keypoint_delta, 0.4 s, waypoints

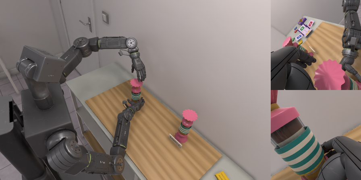R 40 938 878, -17 30 94, 98 0 18, 81, tips 12 -10 103, 17 89 104, 4 90 105, -11 90 102, -24 87 86. L 38 738 892, 0 100 0, -48 0 88, 81, tips 13 10 103, 17 -86 105, 3 -89 105, -11 -90 102, -23 -88 86. Base. Camera 1016, 3 69 72, 100 -4 0

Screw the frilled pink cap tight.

R508498454501500500501500500t500500500i500500500m499500500r500500500l500500500 L490475525476499481524499518t501500500i500497499m500500500r500500500l500500500 B500500500
